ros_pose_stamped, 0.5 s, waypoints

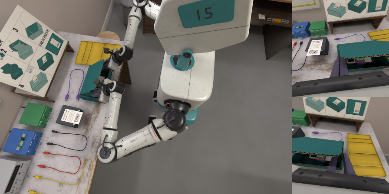R 527 -78 921, 69 3 -72, 1 -100 -2, 22. L 518 127 923, 69 2 -72, 6 -100 3, 2. Base. Camera 155 373 1792, 5 -32 -94, -98 -20 2
right_pose: {position: {x: 0.5267, y: -0.0779, z: 0.9210}, orientation: {x: -0.928, y: -0.003, z: -0.373, w: 0.012}}
right_gripper: {position: 0.0217}
left_pose: {position: {x: 0.5184, y: 0.1265, z: 0.9230}, orientation: {x: 0.928, y: 0.032, z: 0.372, w: 0.001}}
left_gripper: {position: 0.0017}
base: {forward: 0.0000, left: 0.0000, turn_left: 0.000}

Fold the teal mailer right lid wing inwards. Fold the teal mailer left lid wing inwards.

right_pose: {position: {x: 0.4967, y: -0.0800, z: 0.9536}, orientation: {x: -0.927, y: -0.003, z: -0.375, w: 0.012}}
left_pose: {position: {x: 0.5185, y: 0.1267, z: 0.9231}, orientation: {x: 0.926, y: 0.033, z: 0.375, w: 0.000}}
left_gripper: {position: 0.0000}
